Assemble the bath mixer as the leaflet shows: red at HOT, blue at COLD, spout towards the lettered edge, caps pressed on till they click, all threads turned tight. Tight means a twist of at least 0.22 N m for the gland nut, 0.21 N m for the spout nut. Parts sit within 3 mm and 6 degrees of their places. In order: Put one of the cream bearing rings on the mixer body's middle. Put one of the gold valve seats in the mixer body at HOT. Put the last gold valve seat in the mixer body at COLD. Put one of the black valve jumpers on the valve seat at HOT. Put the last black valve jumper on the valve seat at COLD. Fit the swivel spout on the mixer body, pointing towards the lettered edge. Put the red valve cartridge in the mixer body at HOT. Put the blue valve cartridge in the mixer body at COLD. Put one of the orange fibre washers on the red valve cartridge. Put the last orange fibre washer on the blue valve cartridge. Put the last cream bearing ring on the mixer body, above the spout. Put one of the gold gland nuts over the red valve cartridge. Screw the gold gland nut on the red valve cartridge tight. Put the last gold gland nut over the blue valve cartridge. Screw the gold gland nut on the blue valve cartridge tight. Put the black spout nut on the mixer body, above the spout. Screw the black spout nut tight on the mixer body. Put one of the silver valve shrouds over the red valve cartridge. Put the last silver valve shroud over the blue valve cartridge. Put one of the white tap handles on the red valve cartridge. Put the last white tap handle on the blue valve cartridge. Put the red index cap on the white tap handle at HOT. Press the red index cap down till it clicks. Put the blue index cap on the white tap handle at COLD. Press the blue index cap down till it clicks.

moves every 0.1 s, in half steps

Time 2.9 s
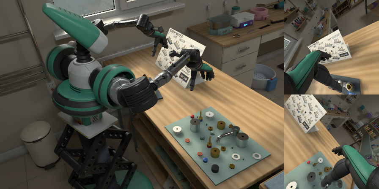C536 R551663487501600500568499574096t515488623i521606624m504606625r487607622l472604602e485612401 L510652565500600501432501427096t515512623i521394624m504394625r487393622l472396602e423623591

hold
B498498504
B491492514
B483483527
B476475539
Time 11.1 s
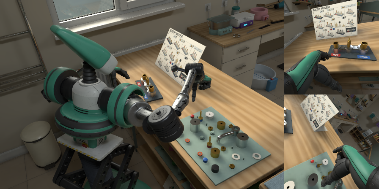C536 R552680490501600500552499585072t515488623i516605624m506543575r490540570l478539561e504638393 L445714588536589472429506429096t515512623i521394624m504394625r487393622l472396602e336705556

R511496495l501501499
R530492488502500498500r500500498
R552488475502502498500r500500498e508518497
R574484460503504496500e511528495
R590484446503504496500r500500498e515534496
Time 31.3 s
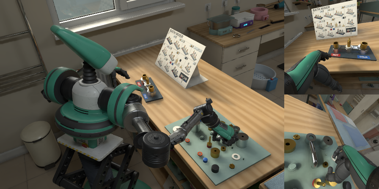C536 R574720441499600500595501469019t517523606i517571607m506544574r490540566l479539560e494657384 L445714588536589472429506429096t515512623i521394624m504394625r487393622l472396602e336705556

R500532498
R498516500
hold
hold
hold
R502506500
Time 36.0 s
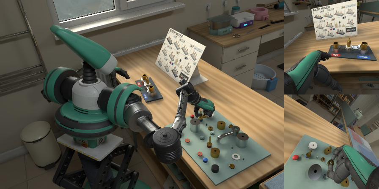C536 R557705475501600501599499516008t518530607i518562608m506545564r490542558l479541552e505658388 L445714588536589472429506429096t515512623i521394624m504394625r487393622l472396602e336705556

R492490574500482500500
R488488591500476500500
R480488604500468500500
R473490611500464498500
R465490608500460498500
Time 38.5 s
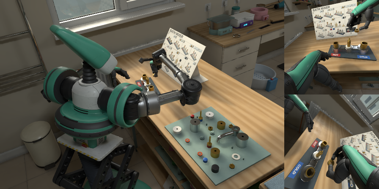C536 R500701580503600502477499597008t518530607i518562608m506545564r490542558l479541552e538668479 L445714588536589472429506429096t515512623i521394624m504394625r487393622l472396602e336705556

R432500596500464498500
R436508588502468498500e445500591
R443514579502474498500e445500577
R460526557502482500500
R475532537502488500500
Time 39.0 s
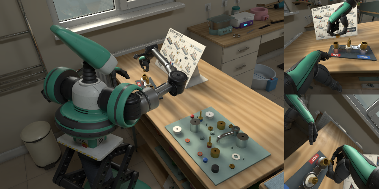C536 R485704600504600502452500588008t518530607i518562608m506545564r490542558l479541552e525669501 L445714588536589472429506429096t515512623i521394624m504394625r487393622l472396602e336705556

R490536517502494500500
R497530506
R502520498
hold
hold
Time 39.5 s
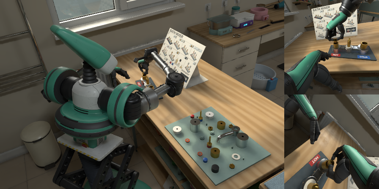C536 R484710603504600503450499587008t518530607i518562608m506545564r490542558l479541552e523672503 L445714588536589472429506429096t515512623i521394624m504394625r487393622l472396602e336705556

hold
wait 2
R500504502495500503500
R502510502491500505500
R502512502491500505500
R500512502
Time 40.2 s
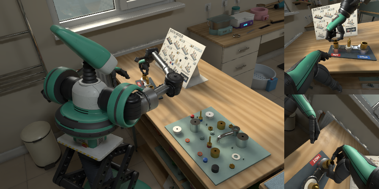C536 R484712603501600498450502587008t518530607i518562608m506545564r490542558l479541552e522673504 L445714588536589472429506429096t515512623i521394624m504394625r487393622l472396602e336705556

R498508500
hold
R500502498
R498502498
R500502500497500506500
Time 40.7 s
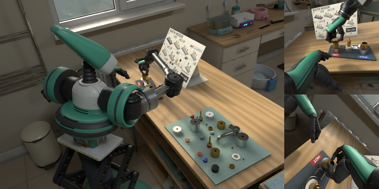C536 R484713603501600498450502587008t518530607i518562608m506545564r490542558l479541552e522674504 L445714588536589472429506429096t515512623i521394624m504394625r487393622l472396602e336705556

R500500500492500511500
R502502502488500515500
R504504503488500516500
R504506503490500517500
R502504500492500511500
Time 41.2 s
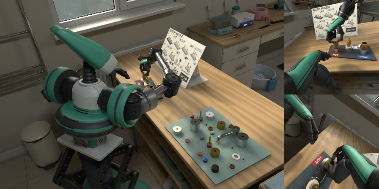C536 R484715603488599489450503586008t517530607i518562608m506545564r490542558l479541552e519675506 L445714588536589472429506429096t515512623i521394624m504394625r487393622l472396602e336705556

R500502500495500505500
hold
hold
hold
R500500500500502500500t499501499i500497499
Rt500500501i500499500
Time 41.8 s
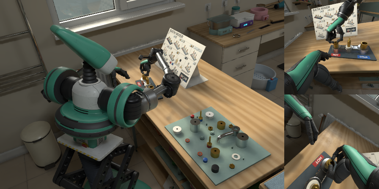C536 R484715603486598488450504587008t517530607i518562608m506545564r490542558l479541552e518676507 L445714588536589472429506429096t515512623i521394624m504394625r487393622l472396602e336705556

Rt500499500i500501500
R502494498t500498500i500502500
R505478495500502500500t500497500i500504500
R510462487500506498500t499493500i499508500m500499505r500498503l500498502
R525458465499516496500m500500506r500497503l501497503e541476463
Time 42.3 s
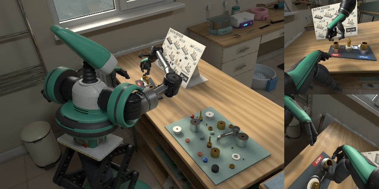C536 R485710601487598488453504588016t517525607i517568608m506544567r490540559l478540553e520674506 L445714589536589472429506429096t515512623i521394624m504394625r487393622l472396602e336705556

R543466439497526495500m500500506r500499506l500499505e561478438
R557478423497534495500t500499499m500500505r500501504e570484419
R560490417497538495500m500499504r500501503e562490414
R557498421495540493500r500500502l501500502e552490414
R552498426495540493500r500500502e541490423
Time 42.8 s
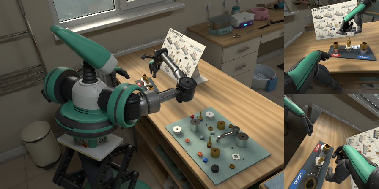C536 R499706583488599490482508598019t517522606i517571608m506543574r490540565l479539558e535670487 L445714588536589472429506429096t515512623i521394624m504394625r487393622l472396602e336705556

R548500430495540493500m500500501e534488428
R547500434495540495500l500500501
R547500438497540495500
R545500439497540494500
R543500439495540493500
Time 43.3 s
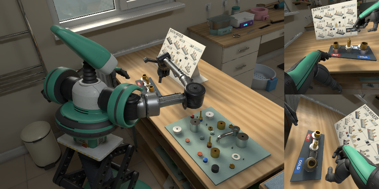C536 R510706567490599492518510598019t517522606i517571608m506543574r490540566l479539560e542668469 L445714588536589472429506429096t515512623i521394624m504394625r487393622l472396602e336705556

R540498441495540493500
R540500445497540495500
R540500445497538495500
R542500445497540495500
R540498447497540494500e504488456
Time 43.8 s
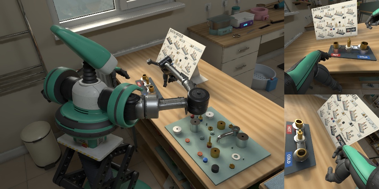C536 R521706553491599493551511585019t517522606i517571608m506543574r490540566l479539560e544667456 L445714588536589472429506429096t515512623i521394624m504394625r487393622l472396602e336705556

R540500447497540494500
R540500447497540494500
R540500447497540495500
R539498449497540495500
R538498447499540496500
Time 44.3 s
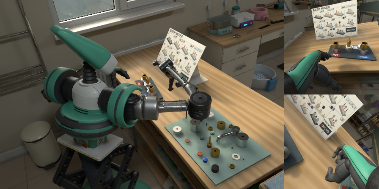C536 R530706540493600494577509563019t517522606i517571608m506543574r490540566l479539560e544665447 L445714588536589472429506429096t515512623i521394624m504394625r487393622l472396602e336705556

R538500447499540496500
R538500447499540496500
R539500449497540495500
R540498447499540496500
R540500447499540496500
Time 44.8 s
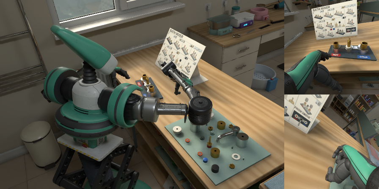C536 R540706526495600496595506532019t517522606i517571608m506543574r490540566l479539560e542665438 L445714588536589472429506429096t515512623i521394624m504394625r487393622l472396602e336705556

R540500445499540496500
R540500445499540496500
R540500443499542496500
R541504439499542496500
R539506437499540496500
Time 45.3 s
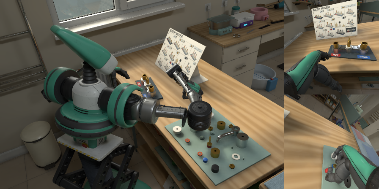C536 R550707512497600497600503497019t517522606i517571608m506543574r490540566l479539560e540664430 L445714588536589472429506429096t515512623i521394624m504394625r487393622l472396602e336705556

R539506435501540496500
R537508432501540496500
R538512426500542498500
R537516422500540498500
R537518418500540498500
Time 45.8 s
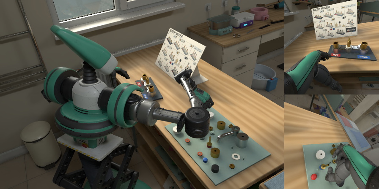C536 R560710494498600499593501463019t517522606i517571608m506543574r490540566l479539560e536663419 L445714588536589472429506429096t515512623i521394624m504394625r487393622l472396602e336705556

R536526412500540498500
R536532414500538498500
R530540429500532498500e477498463
R521544450500524498500
R509544475
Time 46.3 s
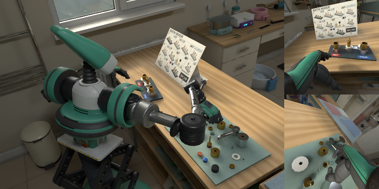C536 R567719477500600501579501439019t517522606i517571608m506543574r490540566l479539560e529662409 L445714588536589472429506429096t515512623i521394624m504394625r487393622l472396602e336705556

R504538488498506500500
R500522498
hold
hold
hold
hold
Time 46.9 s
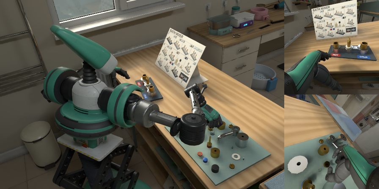C536 R567723476500600500578500438019t517522606i517571608m506543574r490540566l479539560e530662409 L445714588536589472429506429096t515512623i521394624m504394625r487393622l472396602e336705556

R502508502
R502516502
R502526502
R500528500t500502500i500497499
R500524500t501505500i501494499
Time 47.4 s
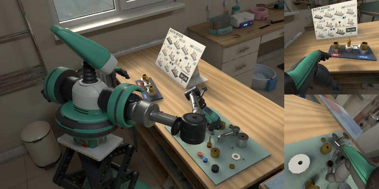C536 R567729476500600500578500438018t517523606i517569608m506543574r490540566l479539560e530662410 L445714588536589472429506429096t515512623i521394624m504394625r487393622l472396602e336705556

R498516498i501495500
R500506500i501495500
R500502500500502500500t500502500i500495500
Rt500502500i500495500
R500500500500500500500t500503500i500495500
